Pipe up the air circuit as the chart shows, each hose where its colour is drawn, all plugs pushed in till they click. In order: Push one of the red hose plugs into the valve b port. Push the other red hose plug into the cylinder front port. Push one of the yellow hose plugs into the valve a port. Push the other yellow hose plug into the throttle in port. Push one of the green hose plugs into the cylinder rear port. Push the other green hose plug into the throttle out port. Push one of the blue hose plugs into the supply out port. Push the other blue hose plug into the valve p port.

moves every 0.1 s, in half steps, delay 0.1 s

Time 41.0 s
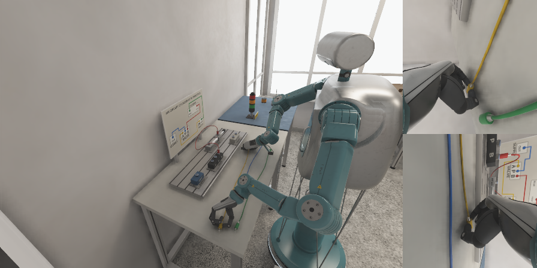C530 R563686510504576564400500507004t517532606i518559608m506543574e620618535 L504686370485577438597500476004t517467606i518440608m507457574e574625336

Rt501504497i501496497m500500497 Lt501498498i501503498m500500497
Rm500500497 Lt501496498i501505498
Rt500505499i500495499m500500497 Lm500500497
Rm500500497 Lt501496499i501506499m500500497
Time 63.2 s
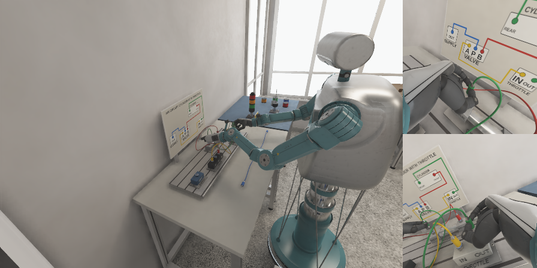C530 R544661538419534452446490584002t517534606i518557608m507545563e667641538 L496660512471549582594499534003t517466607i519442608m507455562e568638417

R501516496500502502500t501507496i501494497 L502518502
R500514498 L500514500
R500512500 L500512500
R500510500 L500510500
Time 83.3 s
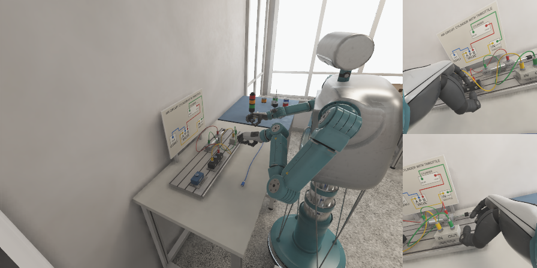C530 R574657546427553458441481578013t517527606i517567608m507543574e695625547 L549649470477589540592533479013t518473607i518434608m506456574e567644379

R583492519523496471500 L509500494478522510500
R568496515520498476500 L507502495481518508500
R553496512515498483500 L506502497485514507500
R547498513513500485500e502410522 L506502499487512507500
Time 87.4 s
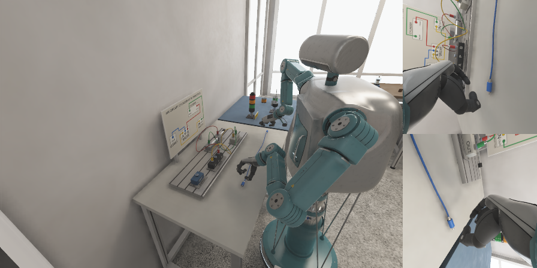C530 R609672561516584551405500530013t517527606i517567608m507543574e637568564 L537672428453584471553500415013t518473607i518434608m506456574e558633350

L502500500
hold
hold
hold
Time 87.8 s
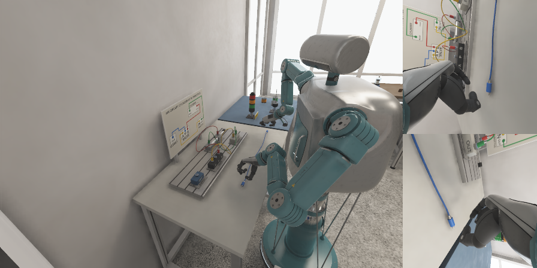C530 R610672561516584551405500531013t517527606i517567608m507543574e638568564 L538671429453584471553500415013t518473607i518434608m506456574e558633350

hold
R500514500 L500516500
R502530500500502500500 L500534500
R502546500 L500548500500502500500
R502554502502502498500 L500556502
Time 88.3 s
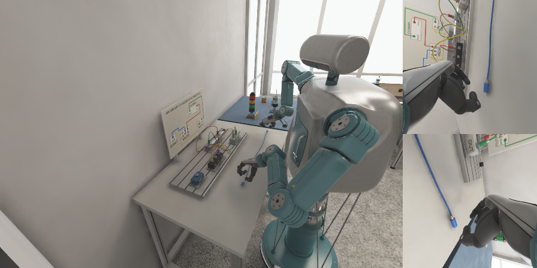C530 R610675561517584551405500531013t517527606i517567608m507543574e640572564 L538675429453584471553500415013t518473607i518434608m506456574e559634350

R502546500 L498548500500502500500
R500534500500502500500 L502534500
R498522500 L500520500
R500514500 L500514500
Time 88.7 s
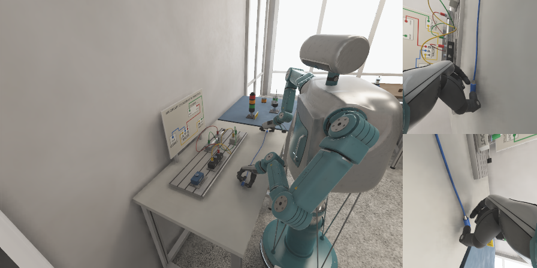C530 R610685561518584552405500533013t517527606i517567608m507543574e647584564 L538685429453584472552500414013t518473607i518434608m506456574e562636350

hold
hold
Rt500502500i500497500 L500504500t500497500i500503500
Rt500505500i500495500 Lt500495500i500505500
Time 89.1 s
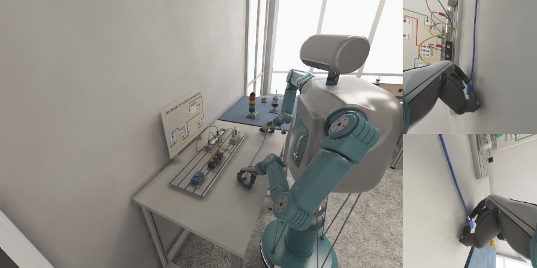C530 R610686562518584552406500533013t517527606i517567607m507543574e649586564 L538686429453584472552501414013t517473606i517434608m506456574e562637350

hold
Ri501495500 Li500505500
Ri500496500 Lt500498500i500505500
Ri500496500
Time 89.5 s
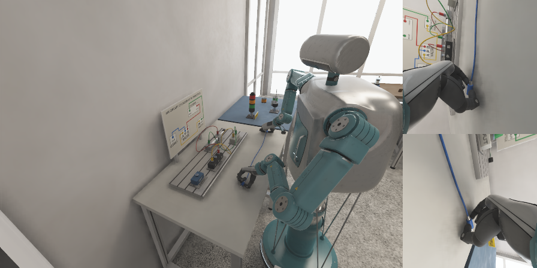C530 R610686562518584552406500533005t517532606i518562607m507543574e649586564 L538686429453584472552501414006t517468606i518438608m506456574e562637350

Rt500502500i500496501 Li500502500
Rt500503500i500496501 Lt500501499i500501499
Rt501499500i500500501 Lt501498498i501503498m500500497
Rt501501499i500499499m500501499 Lt501497498i501505498
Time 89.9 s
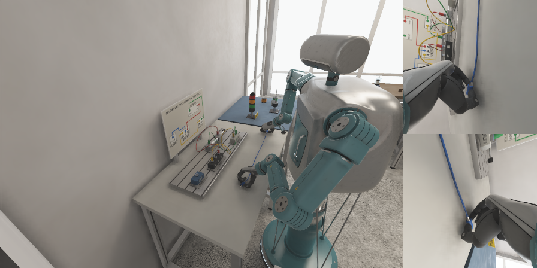C530 R610686561518584552405500533003t517533607i518559608m507543574e649586564 L538686429453584472552501414005t517468606i518440607m506456574e562637350

Rt501504497i501497497m500500497 Li501504499m500500497
Ri501496497 Lt501496499i501504499m500500497
Rt501505498i501495498m500500497 Li501504499m500500497
Rm500500497 Lt500495498m500500497
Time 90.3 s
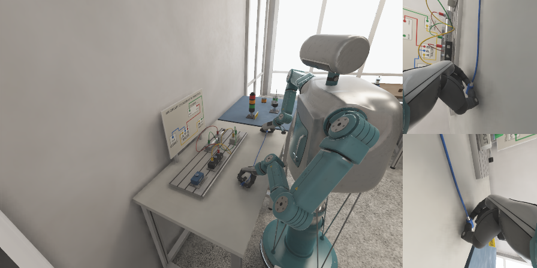C530 R610686561518584551406500533002t518534605i519559606m507543572e649586564 L538686429453584472552501414003t518467605i519441606m506456570e563637350

Rt500503499i500496499m500500497 Lt501495498i500505499m500500497
Rt500504499m500500497
Ri501495498m500500497 Lm500500497
Rt501506497i501494497m500500497 L500502498t501494497i501506498m500500497
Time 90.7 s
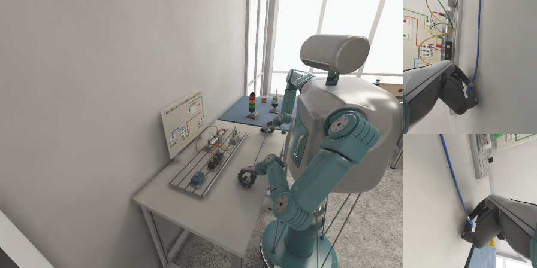C530 R610686561518584551406500533002t517534606i518559607m507543568e649586564 L538686429453584472552501414002t517466606i518442607m506456567e563637350

R500496500t501511495i502489495m500500497 L500496498t502489495i502511495m500499498
R498488500500502502500t502514493i503486493 L498488498500498498500t502486493i503514493m500499498
R494474497497504506500t502513494i503488494m500501498 L494474499504496496500t502487493i503512494e488488497
R491464493495506507500t501510495i502491496m500501498 L492462499508496497500t501490495i502509496
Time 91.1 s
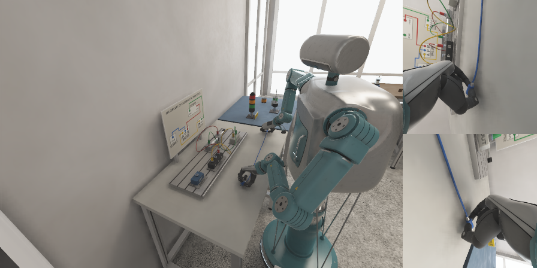C530 R610685561517584551406499534002t518534606i518558607m507543565e648585564 L538684429454584472552500415003t518466606i518442607m506455564e562636349

R483460490494510513500t501507497i501494497 L486454500513494493500t500493496i500506497m500500499
R475460489492514519500m500501499 L480450500517490490500t501493497i496506497
R465466488489516523500 L476448501521488488500t502493497
R455472487489520527500 L470448503526486487500
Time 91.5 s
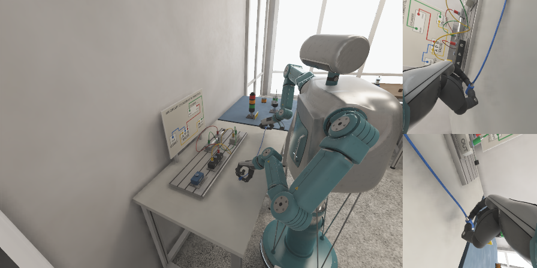C530 R605676559512589545409491541002t517534606i519558608m507545563e643577565 L535675429460589479557506418002t517466606i519442608m506455563e560633347

R448478482487520529500 L464450502526486487500
R442482479487520529500 L462452502526484487500
R437482471487520529500t501508496i501492496 L459458503528484487500e490478483
R432480460487520529500i501493496 L459462503528486487500
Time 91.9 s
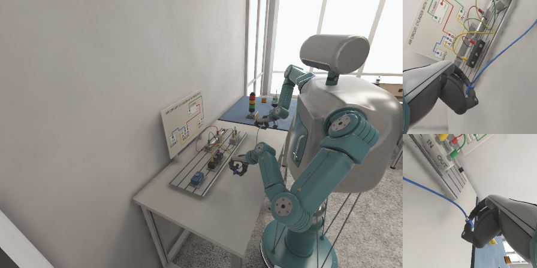C530 R593672554499594535420478556002t518534607i519558608m507545563e645579565 L528664430471595493567515427003t517466607i518442608m506455562e558629343

R429476450487522529500t501509495i501491495 L456464501528486487500
R430476444487522529500t501511494i501490494 L456468501528484485500
R429476435488520531500t502512493i502489493 L453474503528484485500
R427478431488520531500t502514492i503487492 L451478504526486487500
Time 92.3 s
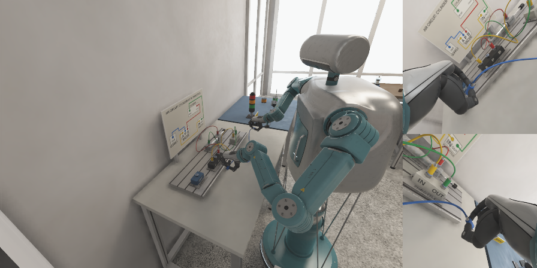C530 R578667543484595527436469570002t518534606i518558608m507545563e651600561 L519657431481598511577522439003t517466607i518442608m506455562e557625339

R430480427487520529500t502515491i503486491 L451484502526486487500
R432482426487520529500 L449488502528486487500
R438480424486520531500i503486492 L449494502528484487500
R448476426486520531500 L449498502528484487500
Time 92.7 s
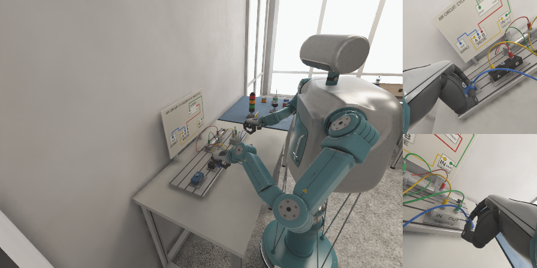C530 R562662527467592522455465582002t518534606i519558607m507545563e647630546 L508654433489595528585524452003t517466607i518442608m506455562e557625338

R458472431487520529500e454576408 L451500504528486487500
R463470433487520529500t501514493i502487493e466570393 L451500504528486487500
R463474437487520529500t501512493i502489493e473562382 L451502504528484487500
R459482441487522529500t501510494i500490494e470544392 L451502502526484487500
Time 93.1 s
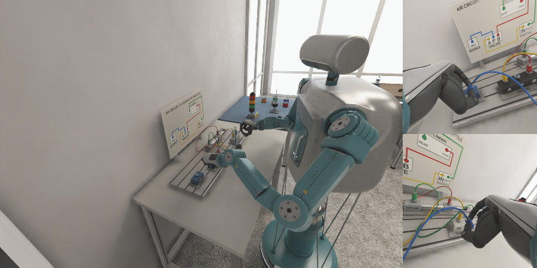C530 R553656512451585519476466591001t517535606i523557608m507545563e637648525 L498653434494589546592523467003t517466607i518442608m506455562e557626340

R452492444487522529500t502508496i496492495m500500499 L453504503526486487500
R444496443488520531500t503510495i502490494 L453502503528486487500
R442502445488520531500t502510496i502491495 L455506503528484487500
R444504445487520529500t502506497i501494497 L455506503528484487500
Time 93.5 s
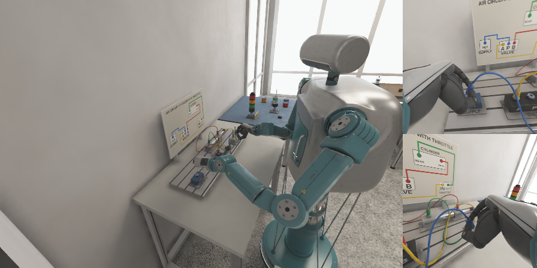C530 R541654500437575520498472596002t517534606i518558608m507545562e629655504 L488654435497578562597519482003t517466607i518442608m506455562e557628343

R446508447485520528500e453500438 L457508503526484487500
R447510450487520529500 L459508503526484487500
R451512452487520529500e455492451 L463512504526484487500
R453514454487520529500e448486466 L466514502528486487500
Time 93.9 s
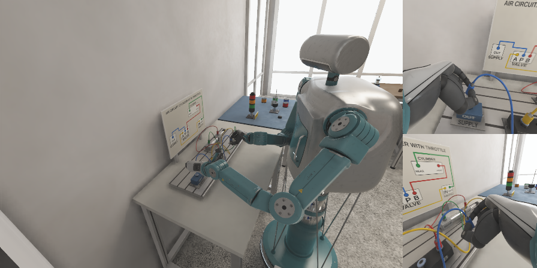C530 R529655489426563524518484597002t518534606i518558608m507545562e619655490 L479655437496565576599511496003t517466607i518442608m506455562e557630347

R453516456487518527500e440480479 L466518502526486487500
R454518458487516523500e438476483 L465518504521486488500
R464516466490512517500t501508496i502492495m500500501e447478488 L473516505515490492500
R475512475495508511500t501510495i502491494e461482491 L482512502510494497500
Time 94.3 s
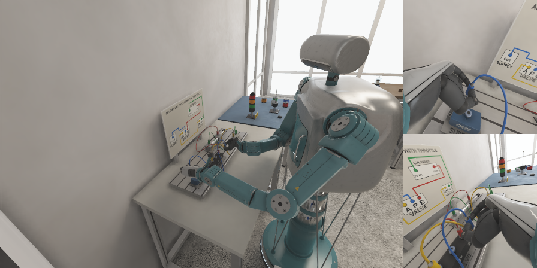C530 R519658480419551529532497595002t518534606i518558608m507545562e607651484 L471658438494551586600501507003t517466607i518442608m506455562e556632353

R487506486i502491495e480490496 L490508501
Rt500508497i501493497
R500502500
hold
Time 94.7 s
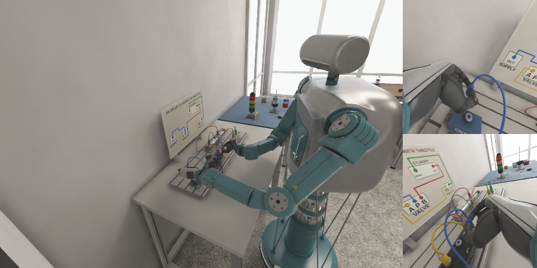C530 R517659477418548531535500594002t518534606i519558608m507545563e602648483 L469659438492548587600501508003t517466607i518442608m506455562e555632355

hold
L500500500500500498500
R500500502
R499500506 L500500504 B499502500
R501500508 L501500508 B499504500
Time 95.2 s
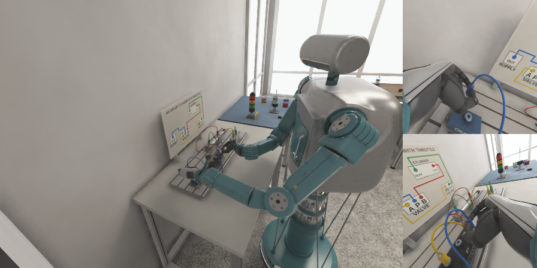C530 R517659477418548530534500594002t517534606i519558608m507545563e602649483 L469659438493548587600500508003t517466607i518442608m506455562e555632355

R501498510 L501498510 B499505500
R501500512 L500500514 B499507500
R500500518 L500500518 B498509500
R500500520 L502500520 B498510500
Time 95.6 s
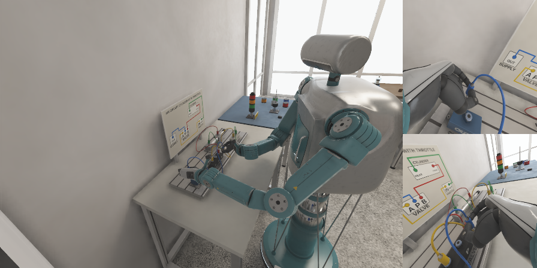C530 R517659478418548530534500594002t517534606i519558608m507545563e603649482 L469659438493548587600500508003t517466607i518442608m506455562e555632354

R501500522 L501500522 B498512500
R501500526 L501500528 B498513500
R501500528 L499500526 B497514500
R501500530 L501498528 B497514500
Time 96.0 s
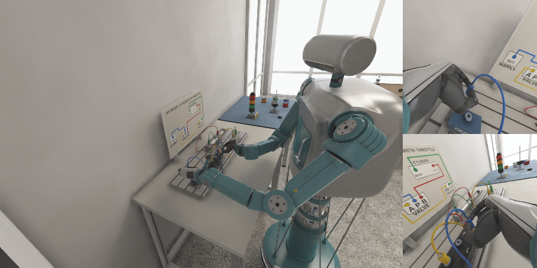C530 R517659477418548530534500594002t517534606i519558608m507545563e604650480 L469659438493548587600500508003t517466607i518442608m506455562e554633353

R503500530 L503498530 B497515500
R500500532 L502500532 B497516500
R501500530e503500527 L500502532 B497516500
R503500530 L501500530 B497515500
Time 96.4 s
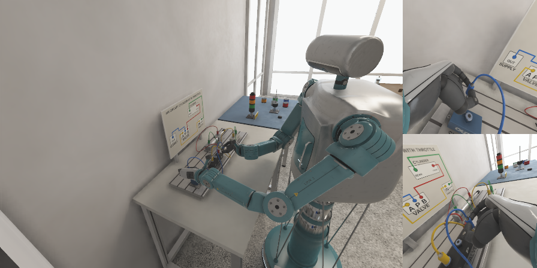C530 R517659477418548530534500594002t517534606i519558608m507545563e605650478 L470659438493548587600500508003t517466607i518442608m506455562e554634352

R502498532 L500500532 B497515500
R501500530 L501500530 B497515500
R501500526 L501500526 B498514500
R501500524 L501500526 B498513500
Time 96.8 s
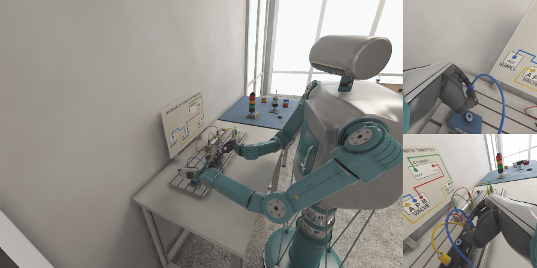C530 R517659477418548530534500594002t517534606i519558608m507545563e606651476 L469659437493548587600500508003t518466607i518442608m506455562e553633352

R501500526 L501500524 B498512500
R501500524 L501498522e496494516 B498510500
R500500518 L500500518e495494511 B498509500
R500500514 L500500516 B498508500
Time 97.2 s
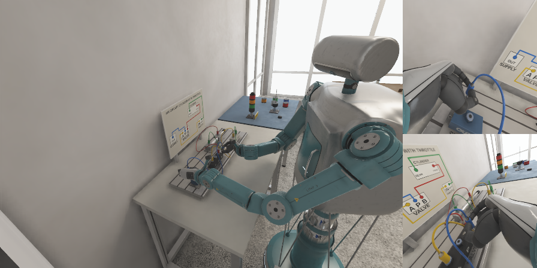C530 R517659477418548530534499594002t517534606i519558608m507545563e607651474 L469659437493548587600500508003t518466607i518442608m506455562e553633351

R501500512 L501500512 B499506500
R501500508 L501500508 B499504500
hold
R500500502
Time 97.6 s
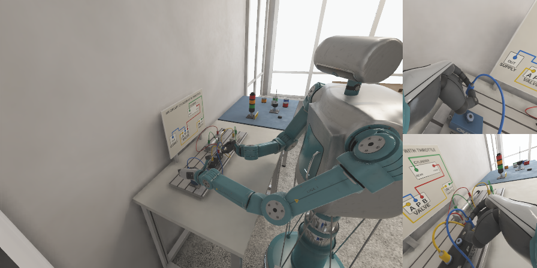C530 R517659476418548530534499594002t517534606i519558608m507545563e608651473 L469659437493548587600500508003t518466607i518442608m506455562e552632350

hold
hold
hold
hold
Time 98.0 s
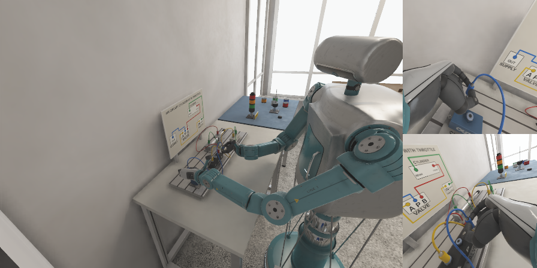C530 R517659477418548530534499594002t517534606i519558608m507545563e608651473 L470659437493548587600500508003t518466607i518442608m506455562e552632350

R500498500 L500498500
Re498508502 Le498512498
R500498500e494520503 L500498500e499524494
Re492528503 Le497534492
Re490530503 Le495536493
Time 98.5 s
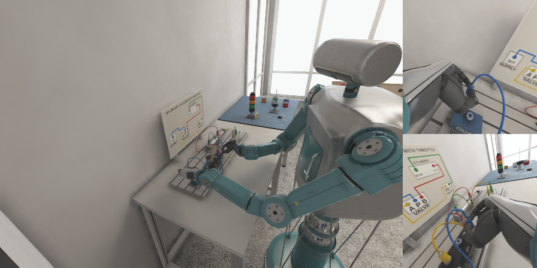C530 R517659477418548530534500594002t517534606i519558608m507545563e607653474 L470659437493548587600500508003t518466607i518442608m506455562e552635350

R500500500e490530503 Le495534493
Re490526503 L500500500e494528495
R500502500 L500502500e496518498
R500500500 L500500500e498508498
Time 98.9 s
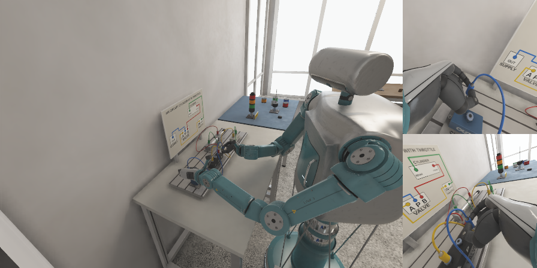C530 R517659477418548530534500594002t517534606i519558608m507545563e605659474 L469659437493548587600500508003t518466607i518442608m506455562e551642348

hold
hold
hold
R502498498504502504500 L502502500
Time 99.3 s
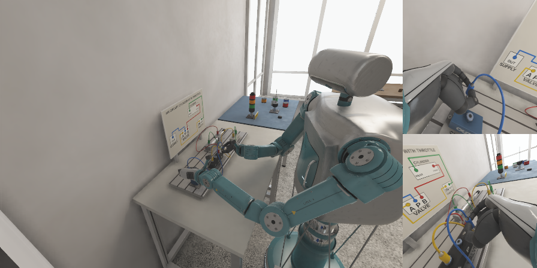C530 R517659477418548530534500594002t517534606i519558608m507545563e605660474 L470659437493548587600500508003t518466607i518442608m506455562e551643348

R504494496507504509500 L504502500
R509488495511506513500 L506502501502498502500
R511482495516508518500 L508502501504496502500
R505482489516508518500 L512504503504496502500
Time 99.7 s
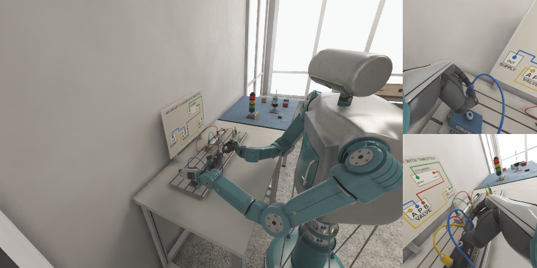C530 R518657476416540536538496593002t517534606i519558608m507545563e605660474 L470660437492548588600501509003t518466607i518442608m506455562e552644348

R496486481512506516500 L514504504504494504500
R485492476 L516506504504494504500
R474500477502502502500 L518504504506494505500
R469506486 L518504504506494505500
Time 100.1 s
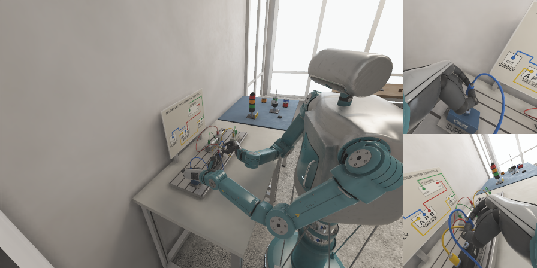C530 R516654472414530542542493591002t517534606i519558608m507545563e603660471 L473660438487545588599503513003t518466607i518442608m506455562e556648349

R468512498 L516504502504494504500
R471516507 L514504502504494504500
R473518511 L512504501504494504500
R477518511e485492504 L512504501504496504500
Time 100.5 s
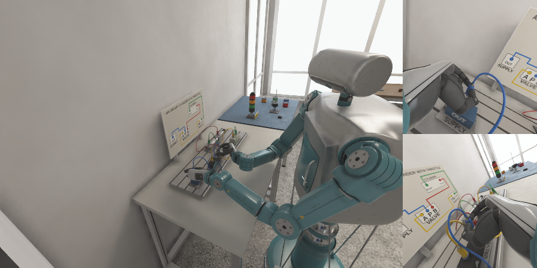C530 R510657472414530542542493590002t517534606i519558608m507545563e599658467 L476661438481542589598506518003t518466607i518442608m506455562e562652352

R479518512 L510502503
R485514508 L506502503502498502500
R491510505 L504500502
R496504502
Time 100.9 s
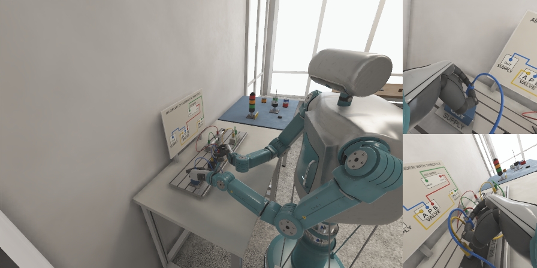C530 R506660474414530542542493591002t517534606i519558608m507545563e596657468 L478661439479540589598508520003t518466607i518442608m506455562e566654353

L502500500
hold
hold
hold
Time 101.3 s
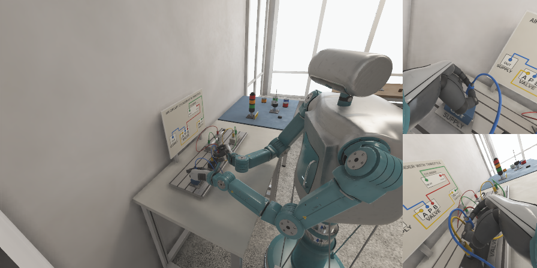C530 R505660474414530542542493591002t517534606i519558608m507545563e596657468 L478661439479540589598508520003t518466607i518442608m506455562e567655353

hold
hold
L502500498
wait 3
R500504502 L498502500500498500500
R500506502502500500500 L498504502
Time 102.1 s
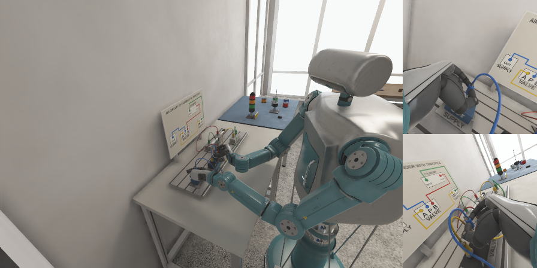C530 R505660474414530542542493591002t517534606i519558608m507545563e596657468 L478661439479540589598508520003t518466607i518442608m506455562e567655353

R500510500 L498508502
R500512500 L498510500
R500512500 L500510498
R500512500 L500512500
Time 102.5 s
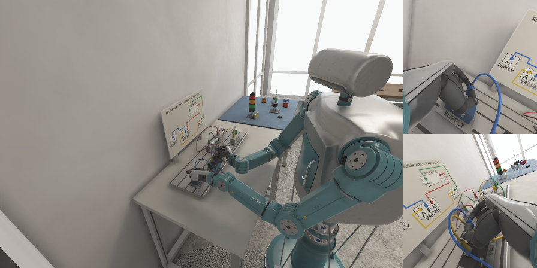C530 R505663475414529542542492590002t517534606i519558608m507545563e596657467 L478663439478539589598508521003t518466607i518442608m506455562e567655354

R500510500 L500512500
R500510500 L500510500
R500510500 L500510500
Rt501509496i501492496 L498508500t502491495
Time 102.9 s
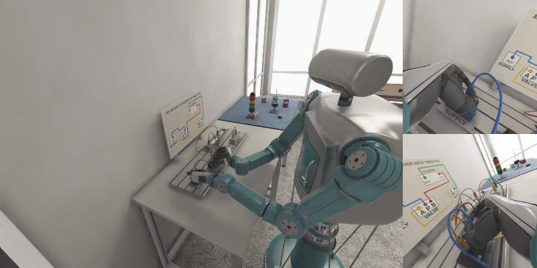C530 R505664474414529542542492591002t518534607i519558608m507545563e597657467 L478665439478539589598508521003t518466606i518443608m506455562e568655354

R500506502t501510495i502490495 L498508500t502489494i502509496
Rt501512494i502489494 Lt502488493i502510495
Rt501514493i502488493 Lt501486493i502511494
Rt501515492i502486492 Lt501485492i502513493
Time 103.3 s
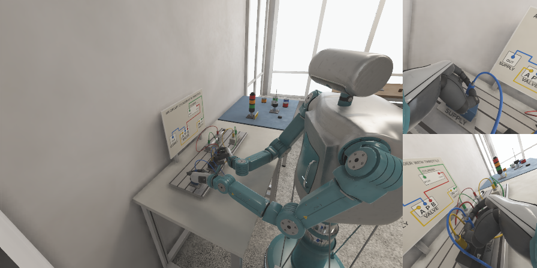C530 R505665474414529542542492591002t518534607i520557608m507545563e597657467 L478665439478539589598508521002t520466606i519443607m506455562e568655354

R500506502t501517491i502485491 Lt501484491
R500512502502500498500 L502510502498500502500
R500518502504500496500 L502516502497500506500
R500522502506500497500 L500522500497500508500
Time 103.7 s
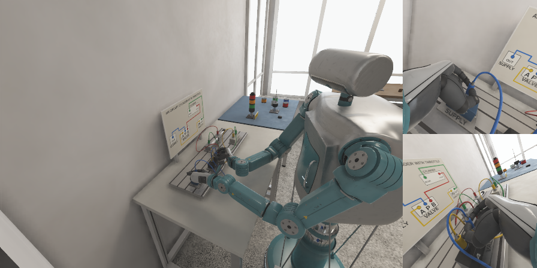C530 R505665474414528543542491590002t518534607i519557608m507545563e597657467 L478666439477540589597510521002t520466606i519443607m506455562e568655354

R500526502507500495500 L500526500497500508500
R500528502507500495500 L500530500497500508500
R500530502507500495500 L500532500497500506500
R500530502503498494500 Lt498486492i503514492
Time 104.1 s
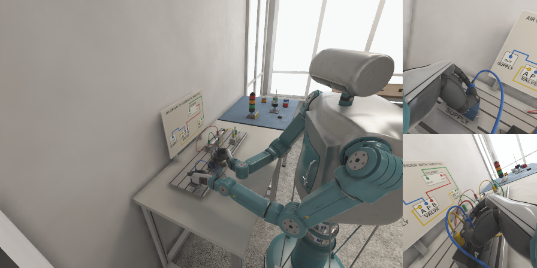C530 R505667474415527545542485589001t522535607i519558608m507545563e596657466 L478667439474538589596517520001t522465606i519443607m506455562e569656355

L500522500498498500500
R500522502
hold
R500514502 L498520500
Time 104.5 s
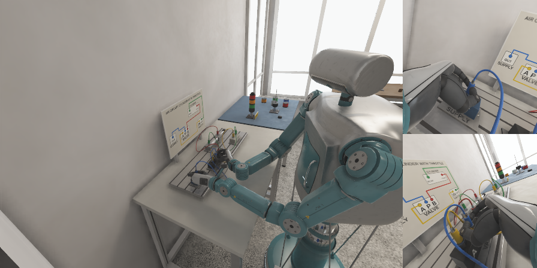C530 R505668474415528544541483590001t522536607i519558609m507545563e596657466 L478668439473538589596519521001t522465605i518443607m506455562e570656356

R500510502 L498514500
R500504502 L500508500t496486492
R500498502 L500500500
R500492502 L498496500
L498496500
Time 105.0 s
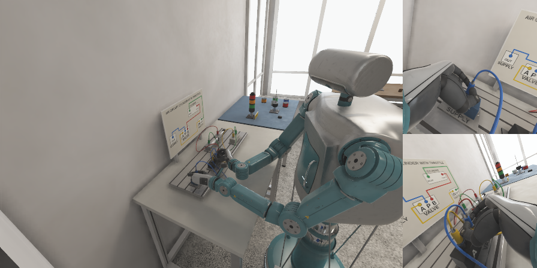C530 R505668474415529544541483590001t521535607i518558609m507545563e597657466 L478668439474539588596518521001t521465606i518443607m506455562e571657356

hold
hold
L498496500
R500498502 L498494500
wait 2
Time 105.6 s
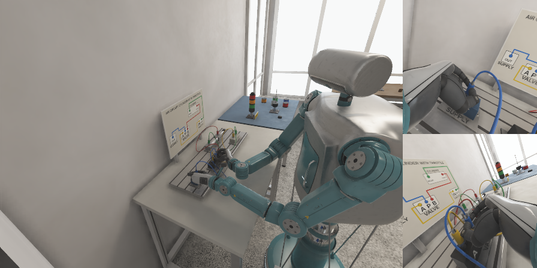C530 R505667474415529544541484590001t520535607i518558609m507545563e597657466 L478667439474539588596517521002t520465606i518443607m506455562e571657356

R500500502 L498496500
L498500500t498489494i502511494
Rt499512493i502489493m500499502 Lt500496498i501504498
Rt498503497i501498497m500499506 Lt500501500i500499500
Rt498496500i500504499m500499510 Lt500501500
